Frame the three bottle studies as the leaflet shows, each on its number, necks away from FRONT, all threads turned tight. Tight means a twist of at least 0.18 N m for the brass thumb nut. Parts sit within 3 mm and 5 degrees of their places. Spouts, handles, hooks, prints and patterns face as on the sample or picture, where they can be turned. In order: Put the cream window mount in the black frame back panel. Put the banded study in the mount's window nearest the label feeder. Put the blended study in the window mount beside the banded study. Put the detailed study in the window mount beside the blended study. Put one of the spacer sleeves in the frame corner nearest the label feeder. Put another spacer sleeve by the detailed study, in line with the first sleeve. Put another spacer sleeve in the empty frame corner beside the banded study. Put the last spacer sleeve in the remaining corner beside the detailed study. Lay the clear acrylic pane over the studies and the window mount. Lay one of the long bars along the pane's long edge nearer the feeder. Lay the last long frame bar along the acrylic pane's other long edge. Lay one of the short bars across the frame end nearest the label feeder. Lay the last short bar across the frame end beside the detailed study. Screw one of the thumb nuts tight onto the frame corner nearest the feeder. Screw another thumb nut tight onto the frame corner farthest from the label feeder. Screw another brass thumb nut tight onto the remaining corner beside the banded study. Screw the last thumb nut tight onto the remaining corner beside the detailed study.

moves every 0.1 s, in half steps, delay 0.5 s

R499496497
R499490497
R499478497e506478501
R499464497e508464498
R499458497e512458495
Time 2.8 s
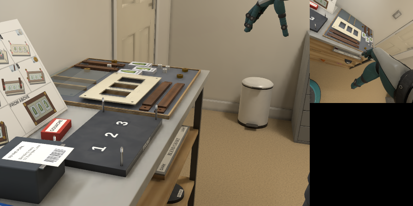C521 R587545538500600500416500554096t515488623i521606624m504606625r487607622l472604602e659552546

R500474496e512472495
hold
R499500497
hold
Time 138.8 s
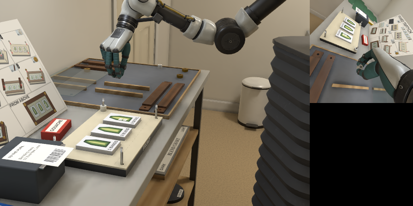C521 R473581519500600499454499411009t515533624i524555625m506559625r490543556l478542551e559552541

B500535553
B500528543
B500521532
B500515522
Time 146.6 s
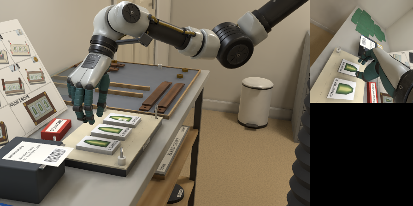C521 R468582450501600499455500411029t515525624i524569626m506569625r490540566l479539560e552548493

B495485480
B493479472
B491474464
B489469457
B487465452
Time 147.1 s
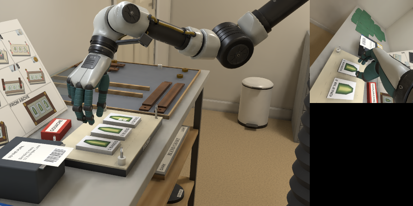C521 R467582452500600500455500411029t515525624i524569626m506569625r490540566l479539560e552548495

B485461447
B484458441
B483456438
B482454435
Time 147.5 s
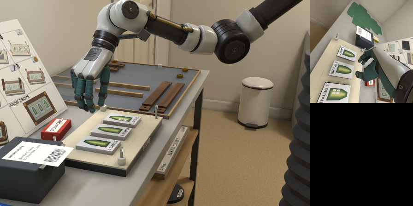C521 R465582476500600500447500415029t515525624i524569626m506569625r490540566l479539560e553548514

B482454435
B482453435
B482454436
B483456439
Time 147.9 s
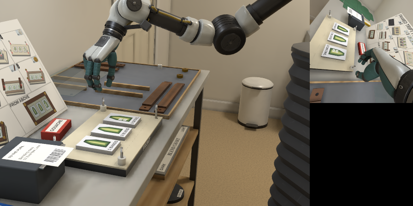C521 R467582520500600500435500424029t515525624i524569626m506569625r490540566l479539560e560548545

B484458441
B486461446
B487466452
B489470458
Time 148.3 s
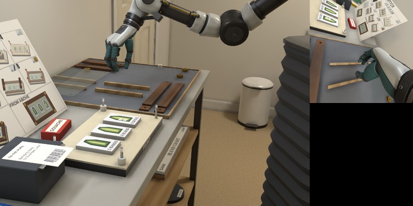C521 R478582571500600499422500437029t515525624i524569626m506569625r490540566l479539560e574548578

B491476466
B493481473
B495486481
B498492490
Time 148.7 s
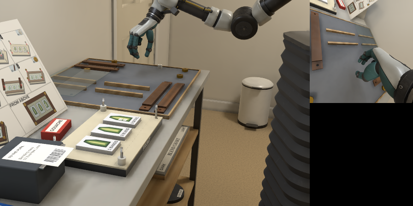C521 R495582614500600499413500451029t515525624i524569626m506569625r490540566l479539560e590548604

hold
hold
hold
hold
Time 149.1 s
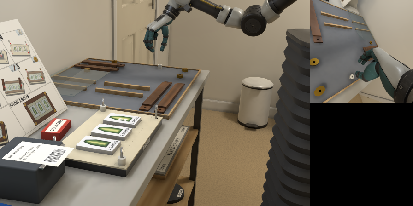C521 R508582636500600499409500459029t515525624i524569626m506569625r490540566l479539560e600548616

hold
hold
hold
hold
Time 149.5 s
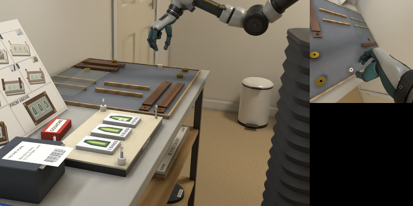C521 R509582638500600499408500460029t515525624i524569626m506569625r490540566l479539560e601548617

hold
hold
hold
hold
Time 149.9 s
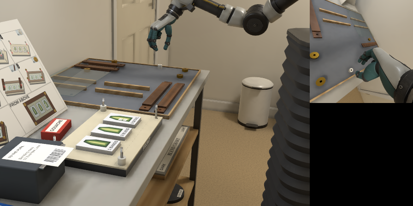C521 R509582639500600499408500460029t515525624i524569626m506569625r490540566l479539560e601548617

hold
hold
R504514498
R504532498
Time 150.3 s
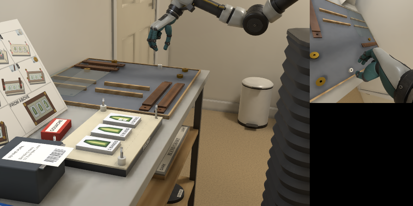C521 R509582639500600499408500460029t515525624i524569626m506569625r490540566l479539560e601548617

R503554495
R501560494502500501500
R503558495
R504548498
R503534499
R502528497
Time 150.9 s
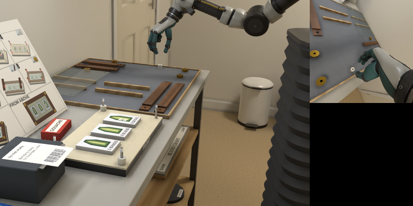C521 R509588639500600499408500460029t515525624i524569626m506569625r490540566l479539560e602549616

R502512497
R502502497
hold
hold
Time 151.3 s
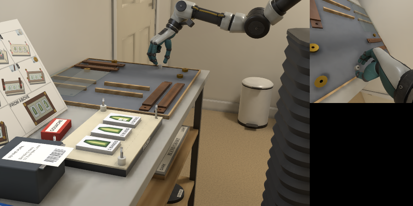C521 R510599639500600500408500460029t515525624i524569626m506569625r490540566l479539560e602550614

hold
hold
hold
Rt500505500i500494500m500495500
hold
